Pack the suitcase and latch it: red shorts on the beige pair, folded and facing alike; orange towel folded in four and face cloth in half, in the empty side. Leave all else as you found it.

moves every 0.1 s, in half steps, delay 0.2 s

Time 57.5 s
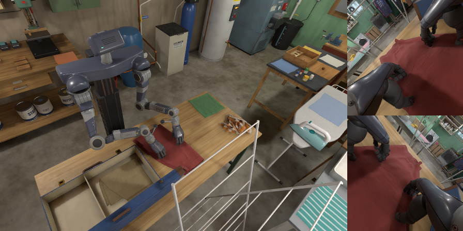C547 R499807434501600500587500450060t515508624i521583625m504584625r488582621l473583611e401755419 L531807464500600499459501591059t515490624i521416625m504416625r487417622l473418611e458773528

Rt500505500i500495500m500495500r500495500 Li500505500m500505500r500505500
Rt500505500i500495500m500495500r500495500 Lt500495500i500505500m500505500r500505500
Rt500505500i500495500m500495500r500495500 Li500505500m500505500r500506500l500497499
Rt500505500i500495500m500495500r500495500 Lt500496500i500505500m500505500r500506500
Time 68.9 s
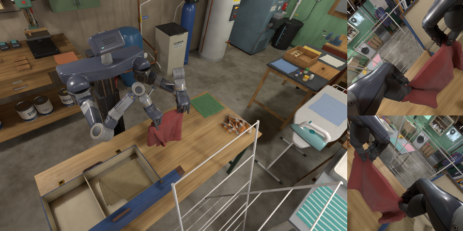C547 R493713428500600500582500443002t515533624i521550626m502550626r487548622l472587610e422706401 L528714455499600499466500594000t517465624i521450626m503451626r487453622l472413610e531727520

hold
hold
hold
hold
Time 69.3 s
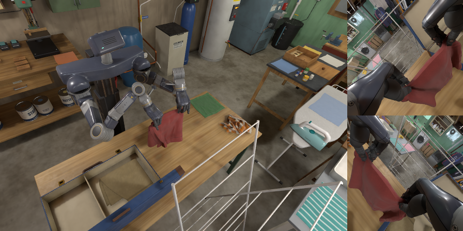C547 R493713428500600500582500443002t515533624i521550626m502550626r487548622l472587610e422706401 L528714455499600499466500594000t517465624i521450626m503451626r487453622l472413610e531727520

hold
hold
R482498477e472488480 L482498481e506480501
R466498455e443474461 L469496459e514460502
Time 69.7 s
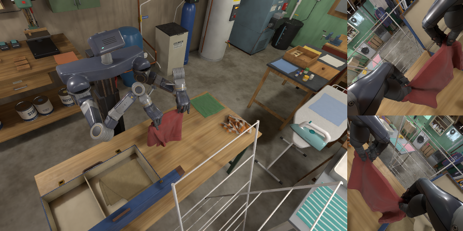C547 R493713428500600500582500443002t515533624i521550626m502550626r487548622l472587610e422706401 L528714455499600499466500594000t517465624i521450626m503451626r487453622l472413610e531727520

R458498444500502500500e430468457 L461496450e515450495
R458500444e429470464 L461496450e515448495
R461498448e435484475 L461496452e515444495
R461498450e446502479 L464496453e508454478
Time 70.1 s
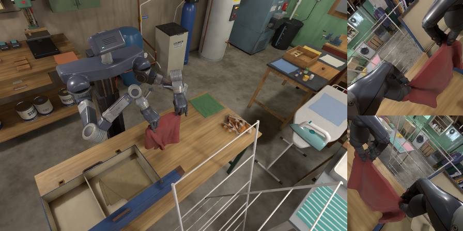C547 R488713421500600500582500443002t515533624i521550626m502550626r487548622l472587610e412701395 L523713447500600500466500594000t517465624i521450626m503451626r487453622l472413610e533720520

R461498450e449512484 L466498453e501470461
R463500448 L465498451
R460500446 L463496450
R460498446 L461496450
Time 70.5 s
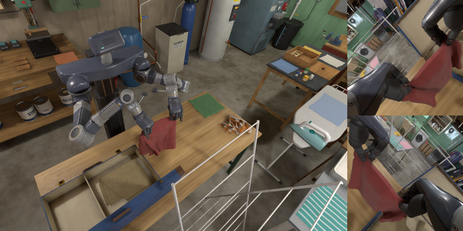C547 R481713411500600500582500443002t515533624i521550626m502550626r487548622l472587610e399700390 L516713438499600500466500594000t517465624i521450626m503451626r487453622l472413610e535710515

R461498448 L463496452
R461498448 L463496452
R461498450500502500500e455510496 L465496451
R463498450e457506497 L466498453
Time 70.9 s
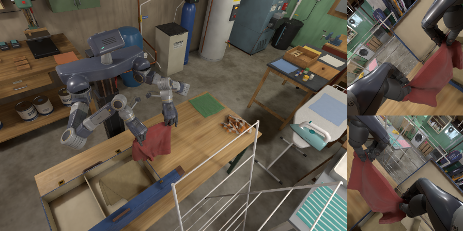C547 R472713399500600500582500443002t515533624i521550626m502550626r487548622l472587610e389704388 L507713425499600500466500594000t517465624i521450626m503451626r487453622l472413610e533707504

R463498448e459508499 L464498453
R461498448e462510501 L463496452
R461498450e466512502 L465496451
R463498450e464510502 L466496453
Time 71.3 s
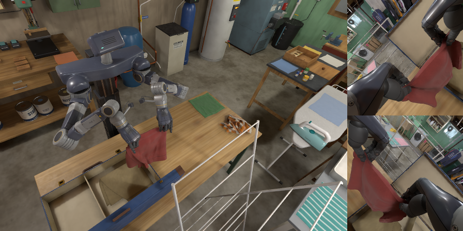C547 R465712389500600500582500442002t515533624i521550626m502550626r487548622l472587610e380706387 L500713415499600500466500594000t517465624i521450626m503451626r487453622l472413610e529704493

R463498448 L466498453
R463498448 L466496453
R463498450 L466496453e468480457
R465500451 L468498453e469482459
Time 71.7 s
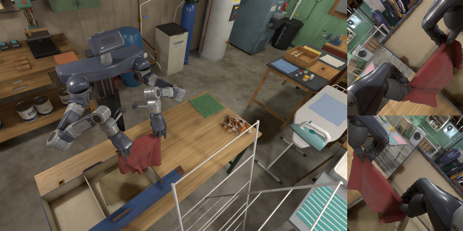C547 R457712376500600500582500442002t515533624i521550626m502550626r487548622l472587610e372708388 L491712403500600500466500594000t517465624i521450626m503451626r487453622l472413610e523700483

R472500456 L476500457e470490465
R481502461 L486502464e475494472
R488504464 L490504467
R490506465 L493504469
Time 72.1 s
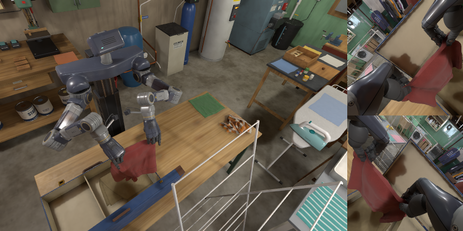C547 R449712366500600500582500442002t515533624i521550626m502550626r487548622l472587610e367709389 L484712392500600500465500594000t517465624i521450626m503451626r487453622l472413610e516697474

R490504465 L493504469e473506472
R488504464 L490504467e471504473
R488504464e500502500 L490504467e472496478
R490506465498502500500 L493504469
